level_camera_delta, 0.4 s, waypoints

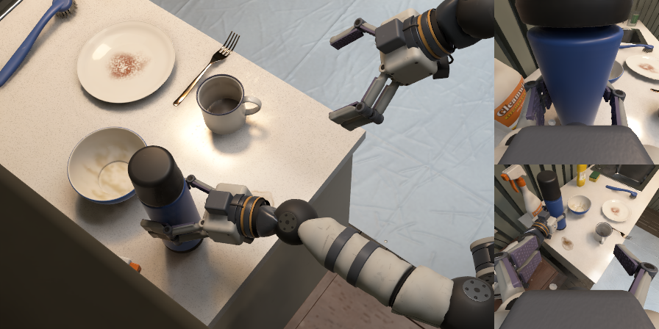R 40 890 593, -78 62 1, 0 -1 100, 120. L -241 1079 499, -93 25 27, 28 1 96, 72. Camera 1204, -9 88 46, 100 10 0

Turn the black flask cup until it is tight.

R500500500500500500501 L489508494500499501490
